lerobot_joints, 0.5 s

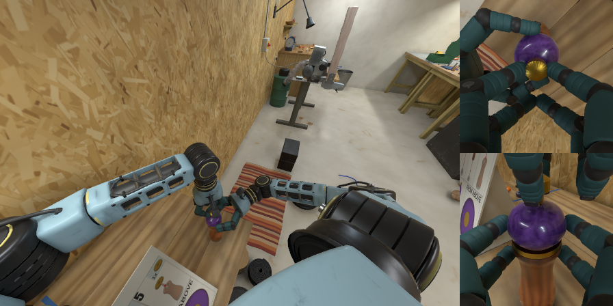R joints -12 59 -23 104 142 -59 -21, 337 -146 129, 7 99 -13, 100 -7 0, 49, tips 19 -32 131, 19 33 131, -19 30 131, -19 -30 131. L joints 83 -9 -91 82 84 -89 -13, 356 -145 188, -1 -1 -100, 25 97 -1, 16, tips 18 16 131, 19 -16 131, -19 -7 128, -19 7 128. Torso joints 818. Base. Camera 120 -51 664, 59 -43 -68, -59 -81 0
{"right_j1.pos": -11.7, "right_j2.pos": 58.7, "right_j3.pos": -23.4, "right_j4.pos": 104.2, "right_j5.pos": 142.0, "right_j6.pos": -59.2, "right_j7.pos": -21.4, "right_grip.pos": 44, "right_thumb_x.pos": 18.6, "right_thumb_y.pos": -31.9, "right_thumb_z.pos": 130.9, "right_index_x.pos": 18.6, "right_index_y.pos": 33.1, "right_index_z.pos": 130.9, "right_middle_x.pos": -18.6, "right_middle_y.pos": 29.7, "right_middle_z.pos": 130.8, "right_ring_x.pos": -18.6, "right_ring_y.pos": -29.7, "right_ring_z.pos": 130.8, "left_j1.pos": 83.2, "left_j2.pos": -9.3, "left_j3.pos": -90.6, "left_j4.pos": 82.0, "left_j5.pos": 83.6, "left_j6.pos": -88.9, "left_j7.pos": -13.4, "left_grip.pos": 14, "left_thumb_x.pos": 18.5, "left_thumb_y.pos": 15.9, "left_thumb_z.pos": 130.7, "left_index_x.pos": 18.6, "left_index_y.pos": -16.2, "left_index_z.pos": 130.8, "left_middle_x.pos": -18.6, "left_middle_y.pos": -6.5, "left_middle_z.pos": 127.7, "left_ring_x.pos": -18.6, "left_ring_y.pos": 6.5, "left_ring_z.pos": 127.8, "t1.pos": 818.3, "forward.pos": 0.0, "left.pos": 0.0, "turn_left.pos": 0.0}

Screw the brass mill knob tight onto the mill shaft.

{"right_j1.pos": -11.5, "right_j2.pos": 58.6, "right_j3.pos": -23.5, "right_j4.pos": 104.1, "right_j5.pos": 141.9, "right_j6.pos": -59.2, "right_j7.pos": -21.3, "right_grip.pos": 31, "right_thumb_x.pos": 18.6, "right_thumb_y.pos": -24.8, "right_thumb_z.pos": 129.9, "right_index_x.pos": 18.6, "right_index_y.pos": 21.1, "right_index_z.pos": 128.9, "right_middle_x.pos": -18.6, "right_middle_y.pos": 21.7, "right_middle_z.pos": 128.8, "right_ring_x.pos": -18.6, "right_ring_y.pos": -20.2, "right_ring_z.pos": 129.3, "left_j1.pos": 84.6, "left_j2.pos": -12.3, "left_j3.pos": -92.3, "left_j4.pos": 81.5, "left_j5.pos": 85.1, "left_j6.pos": -87.6, "left_j7.pos": -86.4, "left_grip.pos": 2, "left_thumb_x.pos": 18.5, "left_thumb_y.pos": 13.7, "left_thumb_z.pos": 129.9, "left_index_x.pos": 18.6, "left_index_y.pos": -12.0, "left_index_z.pos": 129.0, "left_middle_x.pos": -18.6, "left_middle_y.pos": -12.3, "left_middle_z.pos": 129.4, "left_ring_x.pos": -18.6, "left_ring_y.pos": 12.2, "left_ring_z.pos": 129.5, "t1.pos": 818.7, "forward.pos": 0.1, "left.pos": 0.0, "turn_left.pos": 0.0}
